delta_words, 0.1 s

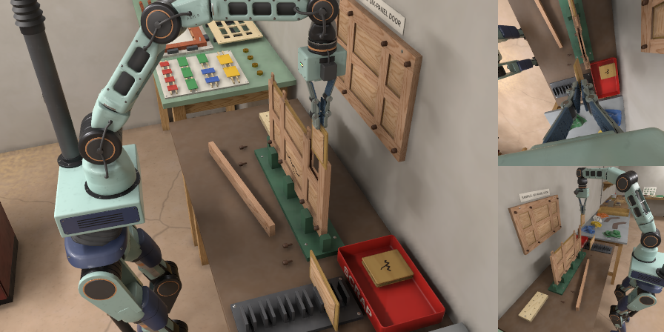R 138 712 1077, 0 100 -4, 96 1 26, 4. Base. Camera 1953, -3 62 79, 100 5 0

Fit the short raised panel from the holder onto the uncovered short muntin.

R up 20 away 45 tipaway 0 close 4 B500500500
